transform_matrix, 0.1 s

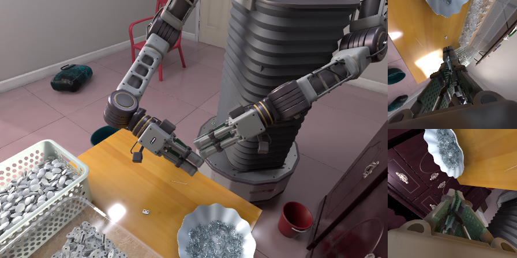R 488 -406 692, 47 74 -48, -84 20 -51, 1. L 468 -376 734, 8 -87 -49, 85 -20 49, 9. Camera 836 -472 1119, -74 13 -65, 15 99 3
right matrix: 0.281 -0.839 0.465 0.488 -0.638 0.198 0.744 -0.406 -0.717 -0.506 -0.480 0.692; gripper: 0.001
left matrix: 0.525 0.847 0.081 0.468 0.453 -0.198 -0.869 -0.376 -0.721 0.493 -0.488 0.734; gripper: 0.009

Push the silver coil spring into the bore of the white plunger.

right gripper: 0.000
left matrix: 0.525 0.847 0.083 0.470 0.454 -0.196 -0.869 -0.378 -0.720 0.494 -0.488 0.733; gripper: 0.010
